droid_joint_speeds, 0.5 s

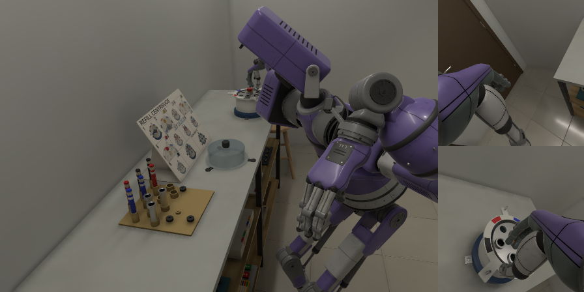R joints -39 54 121 49 55 -79 -15, -68 -825 191, -2 0 -100, 27 -96 -1, 36, tips 15 21 124, 24 72 125, 6 72 125, -10 40 66. L joints 138 97 -56 129 90 -109 49, 330 400 340, 0 0 -100, -92 -39 0, 96, tips 15 12 123, 21 -106 124, 4 -106 125, -13 -107 122. Torso joints 368. Base. Camera 634 807 731, -25 -86 -45, -95 31 -7

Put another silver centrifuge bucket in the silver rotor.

[0.37, -0.30, -0.41, 1.09, 0.00, -0.29, 0.52, 0.62, 0.000, 0.000, 0.000, 0.000, 0.000, 0.000, 0.000, 0.000, 0.000, 0.000, 0.000, 0.000, 0.00, 0.00, 0.00, 0.00, 0.00, 0.00, 0.00, 0.00, 0.000, 0.000, 0.000, 0.000, 0.000, 0.000, 0.000, 0.000, 0.000, 0.000, 0.000, 0.000, 0.000, 0.000, 0.000, 0.000]
